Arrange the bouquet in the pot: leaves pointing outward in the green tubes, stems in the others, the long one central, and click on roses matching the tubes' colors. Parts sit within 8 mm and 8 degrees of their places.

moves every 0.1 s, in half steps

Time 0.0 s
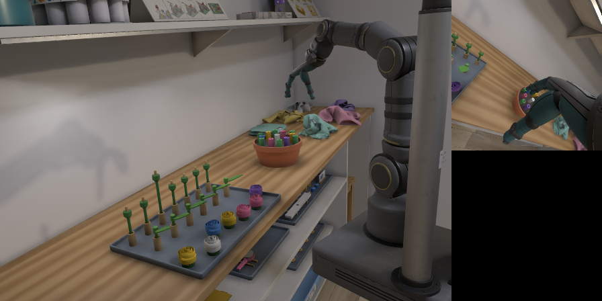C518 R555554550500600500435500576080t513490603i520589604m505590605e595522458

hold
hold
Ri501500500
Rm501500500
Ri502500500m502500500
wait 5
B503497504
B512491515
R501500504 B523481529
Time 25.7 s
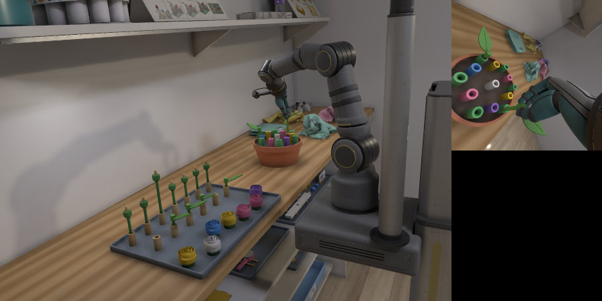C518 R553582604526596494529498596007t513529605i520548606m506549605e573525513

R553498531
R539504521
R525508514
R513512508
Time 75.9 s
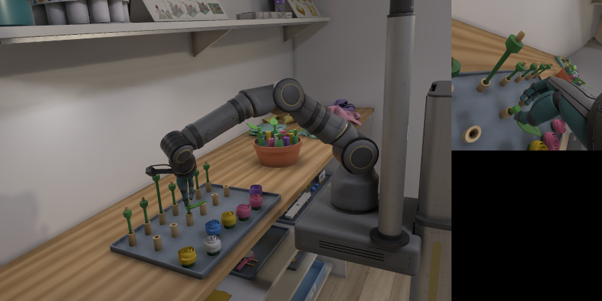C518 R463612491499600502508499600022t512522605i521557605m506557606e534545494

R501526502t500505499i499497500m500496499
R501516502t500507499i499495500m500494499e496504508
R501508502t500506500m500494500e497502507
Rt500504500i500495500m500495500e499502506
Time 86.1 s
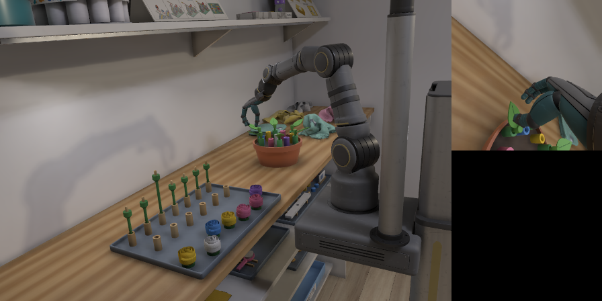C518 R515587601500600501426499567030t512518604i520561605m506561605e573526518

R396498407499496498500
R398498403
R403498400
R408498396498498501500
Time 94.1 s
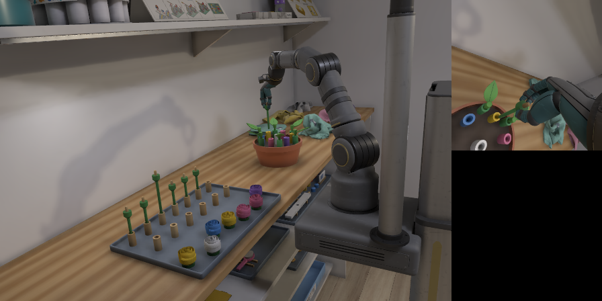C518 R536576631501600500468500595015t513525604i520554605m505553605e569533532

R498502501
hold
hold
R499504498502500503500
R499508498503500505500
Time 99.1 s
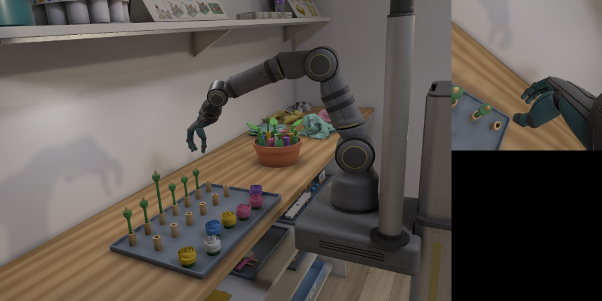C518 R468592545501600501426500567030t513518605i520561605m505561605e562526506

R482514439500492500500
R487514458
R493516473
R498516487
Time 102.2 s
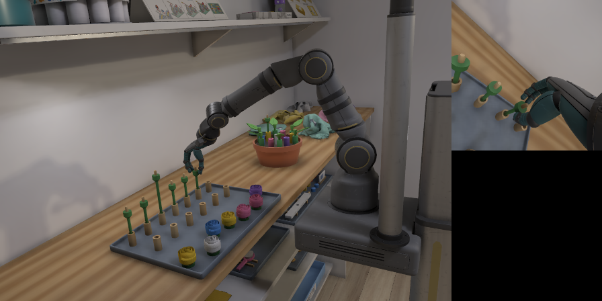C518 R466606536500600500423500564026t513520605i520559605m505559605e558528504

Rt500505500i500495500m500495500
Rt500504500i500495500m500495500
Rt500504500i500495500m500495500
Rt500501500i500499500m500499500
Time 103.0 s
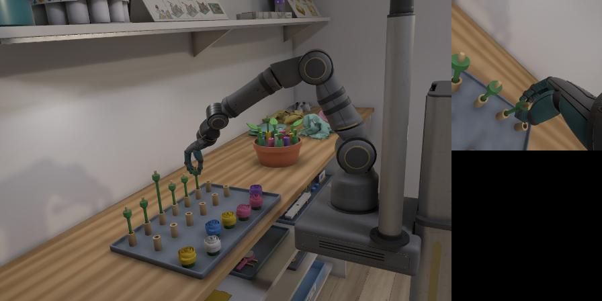C518 R466607536500600500423500564016t513525604i520554606m506553605e558528504

R501440502t501513497i499493498m499494498
R502430503t501513496
R513430515497502500500
R527436532499504498500
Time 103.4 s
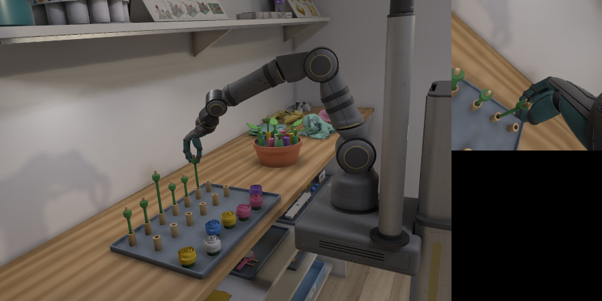C518 R466595536500600500423500564015t513526604i520553606m505553605e562526504

R550444560500508500500
R568450579500512500500
R581458595500516500500
R587462600500516500500
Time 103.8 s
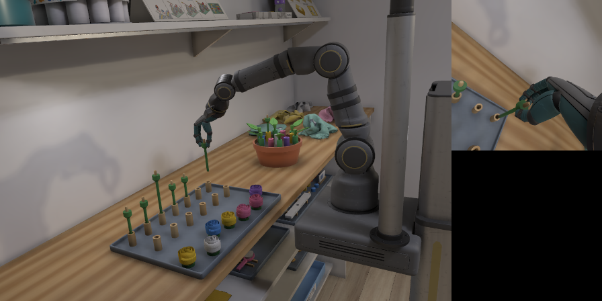C518 R477586548500600500428500569015t513526604i520553606m505553605e569524504

R588466602502516499500
R590466603502516499500
R590466603500516497500
R588466602499516498500
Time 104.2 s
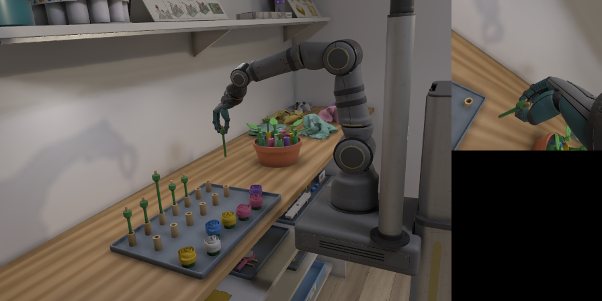C518 R492580565500600500435500576015t513526604i520553606m505553605e576523504

R588466602500516500500
R588466602500516500500
R590466603502516499500t500512497i498492498
R588466602502516499500
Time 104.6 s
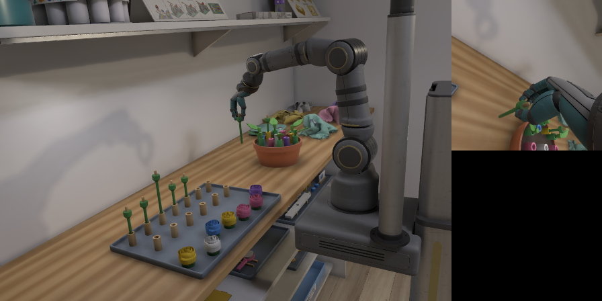C518 R508574582500600500442500581015t513526604i520553606m505553605e578523505

R588466602502516499500
R588466602500516500500
R590468603500516500500
R588468602500516500500
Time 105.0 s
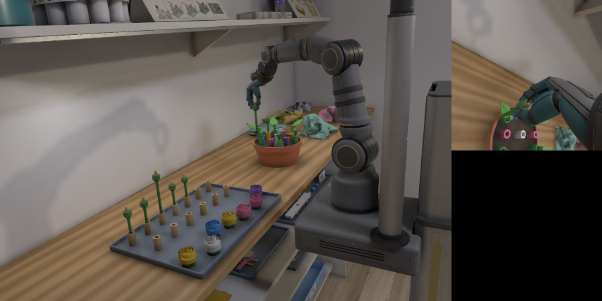C518 R523569600500600500450500587015t512525605i520553606m505553605e576524509

R588472602502516499500
R587476603502516499500
R585486599502516499500
R581498595502514499500
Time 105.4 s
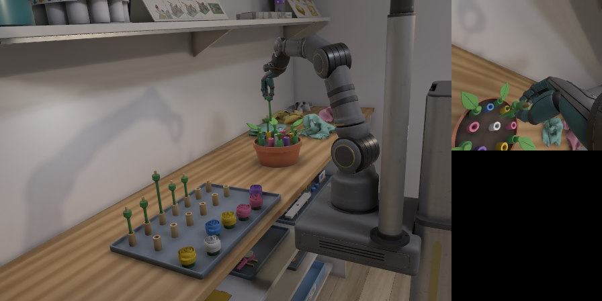C518 R539564617501600500458500591015t512525605i520553606m505553605e572527519

R571514580502514499500
R559530566500512500500
R541540547500510500500
R526544530
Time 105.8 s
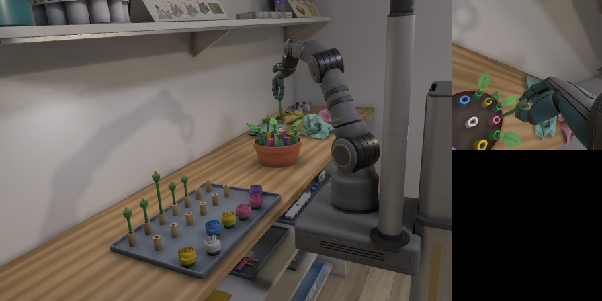C518 R549567628501600500465500594015t512525605i520553606m505553605e571531529

R513540515502504499500
R505532507
R500522503
R498516501
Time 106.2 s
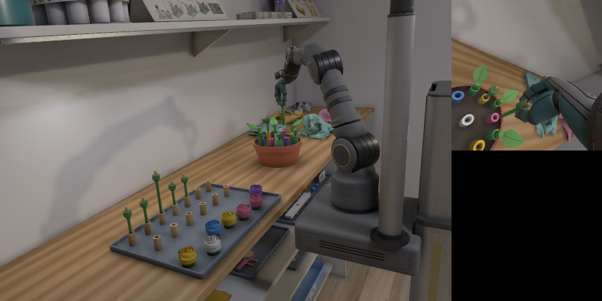C518 R552574631501600500467500594015t512525605i520553606m505553605e570531530

R500512500
R500512500
R499510498
hold
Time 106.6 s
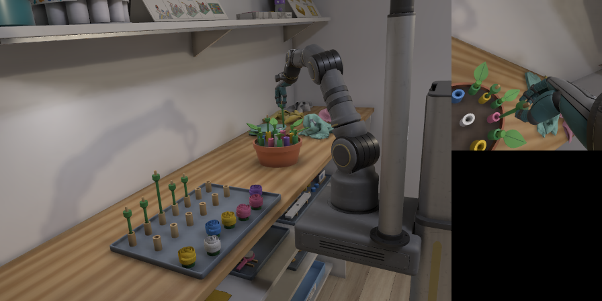C518 R552577631501600501467500594015t512525605i520553606m505553605e570531529

R498504501
R500504500
hold
hold
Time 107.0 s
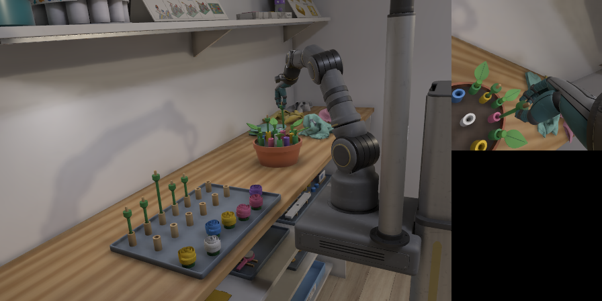C518 R552577631501600501467500594015t512525605i520553606m505553605e570531529

hold
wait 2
R500502500500500503500
R500504500500502507500
R500508500
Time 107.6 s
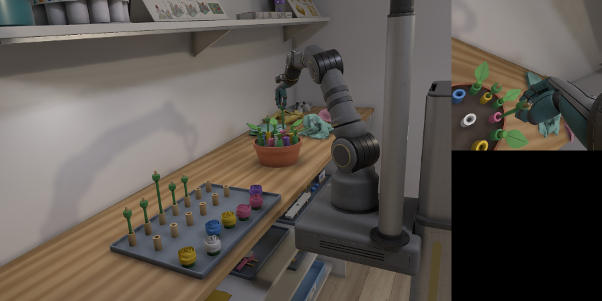C518 R552578631499600501467499595015t512525605i520553606m505553605e571531529

R497512500
R497516500500500503500
R497516500
R500514500
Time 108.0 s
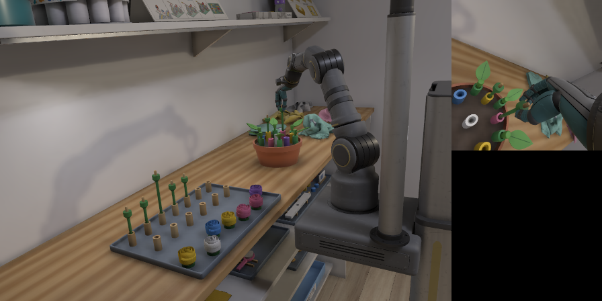C518 R551580631498600501468499595015t512525605i520553606m505553605e571531529

R500512500
hold
hold
hold
hold
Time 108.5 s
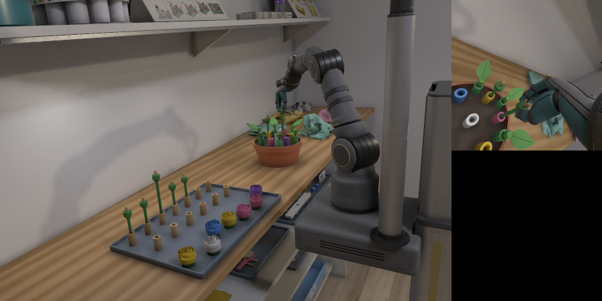C518 R552582631497600501468499595015t512525605i520553606m505553605e571531529

R498508501
R498518501
R500528500
R500532500
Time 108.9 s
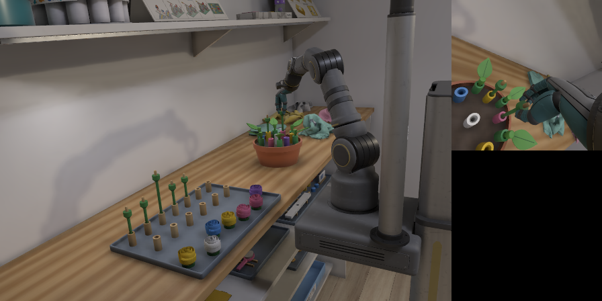C518 R551584631497600501468499595015t512525605i520553606m505553605e571531529

R500532500
R500526500t501509497i499494498m501496498
R500518500t500503499i500498499m500499499
R500510500t500499500i500501500m500501500
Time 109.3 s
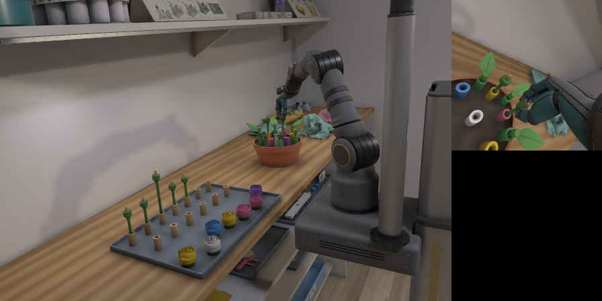C518 R552589631497600501468499595016t512524605i520553606m505553605e571531530

R498506501t500499500i500502500m499501500
R498500501t500499500i500502500m500502500
R498484501t500498500i500502500m500503500
R499466498t500495500i500505500m500506500
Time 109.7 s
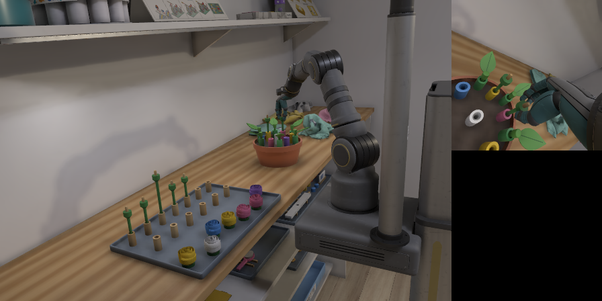C518 R551589631497600500468499595020t512523605i520556606m505556605e571532530

R494452492t500494500i500506500m500506500
R486452483499498498500
R465464461499494498500t501498500m501502500
R444478437499488498500
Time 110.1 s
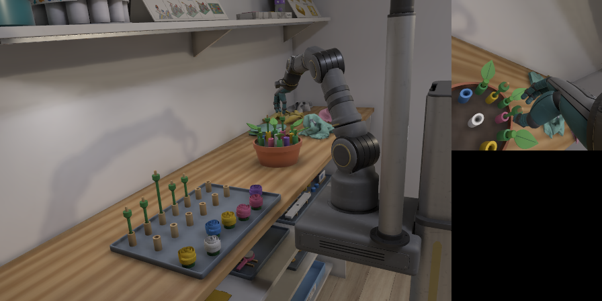C518 R549582628498600500467499594031t512517605i520561606m505561605e571530527

R426492415500484500500
R417502402500480500500
R412508396500480500500
R411512394499480498500
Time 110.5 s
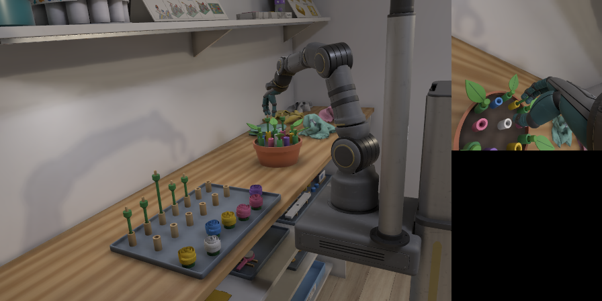C518 R536581613498600501457499590032t513517605i520562606m506562605e573525516

R409512395499480498500
R412514396499478498500
R409512395499478498500
R411514394499480498500
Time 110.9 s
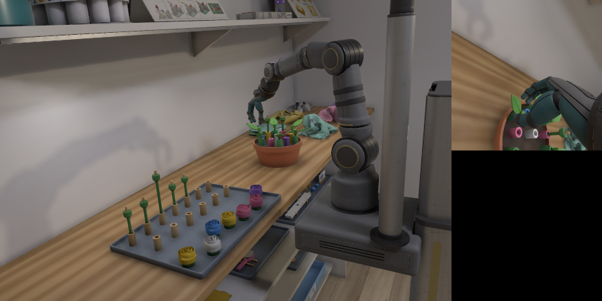C518 R522583597499600500447499585032t513517605i520562606m506562605e577523508

R410512397499480498500
R410512397498480501500
R410512397498478501500
R411514394500478500500
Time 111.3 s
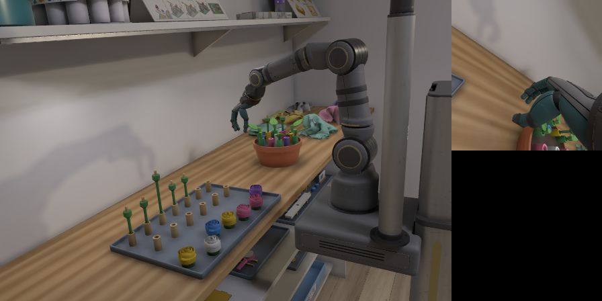C518 R504586576499600500436500577032t513517605i520562606m506562605e578523504

R412514396499480498500
R412514396499480498500
R410514397499480498500
R409512395500480500500
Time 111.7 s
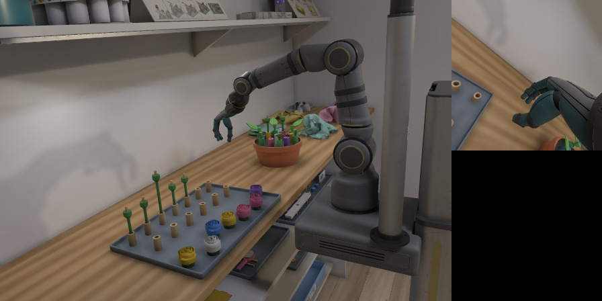C518 R489588558501600500427500569032t513517605i520562606m506562605e575523503

R409512395500478500500
R412512396498480501500
R415512401498480501500
R420512407500482500500
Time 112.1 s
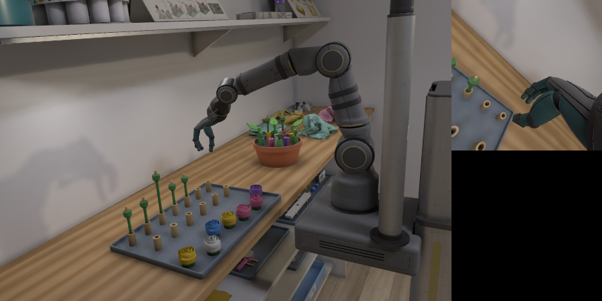C518 R473590540501600500419501559032t513517605i520562606m506562605e568524504

R429512416500482500500
R437512427500484500500
R449514441498488501500
R461514454500492500500
